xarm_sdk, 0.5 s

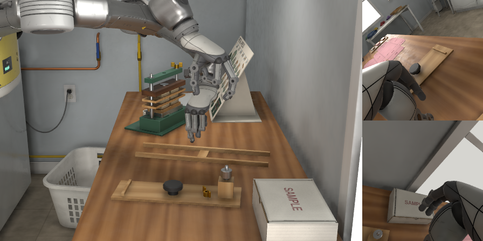R 703 -297 301, 0 0 -100, 86 -51 0, 66, tips 12 10 134, 26 92 136, 7 92 135, -11 44 71. L 672 -59 103, 0 0 -100, 41 91 0, 14, tips 15 -29 134, 17 -72 135, 7 -47 80, -11 -43 71. Base. Camera 605 -1577 639, 2 95 -31, 100 -2 0
right.set_servo_cartesian([702.9, -297.2, 301.3, 180.0, 0.0, 59.5])
right.set_gripper_position(542)
right.move_thumb(11.9, 9.7, 134.0)
right.move_index(25.6, 91.8, 135.7)
right.move_middle(6.9, 92.2, 135.1)
right.move_ring(-10.8, 43.6, 71.4)
left.set_servo_cartesian([672.1, -58.6, 103.3, 180.0, -0.1, 155.8])
left.set_gripper_position(118)
left.move_thumb(15.0, -29.1, 134.3)
left.move_index(16.6, -72.5, 135.2)
left.move_middle(6.7, -47.0, 79.9)
left.move_ring(-10.7, -43.3, 71.2)
base.move(0.0, 0.0, 0.0)

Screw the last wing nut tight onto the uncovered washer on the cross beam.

right.set_servo_cartesian([702.7, -294.4, 302.2, 180.0, 0.0, 59.4])
right.move_thumb(11.8, 10.0, 133.9)
right.move_middle(6.9, 92.3, 135.1)
right.move_ring(-10.8, 43.9, 71.0)
left.set_servo_cartesian([672.1, -56.2, 103.3, 180.1, 0.1, 155.8])
left.set_gripper_position(120)
left.move_thumb(15.5, -29.8, 134.5)
left.move_index(16.4, -71.8, 135.4)
left.move_middle(6.8, -47.2, 79.8)
left.move_ring(-10.8, -43.3, 71.3)
base.move(4.3, -31.1, 0.0)
